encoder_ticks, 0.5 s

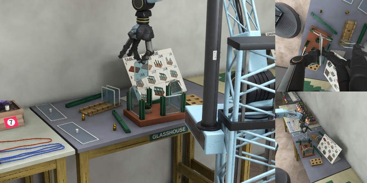R joints -15 16 25 105 -9 57 2, 552 358 316, 7 3 -100, 74 67 7, 0, tips 0 -12 175, 30 108 170, 0 9 178, -30 104 173. Torso joints 470. Base. Camera -1418 648 792, 94 -13 -31, -14 -99 -1
1878,2227,2338,3246,1943,2692,2075,0,0,-12,175,30,108,170,0,9,178,-30,104,173,470,0,0,2048

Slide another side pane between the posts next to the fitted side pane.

1872,2161,2304,3370,1973,2618,2274,0,0,1,170,30,108,170,0,-12,167,-30,109,170,470,0,0,2048
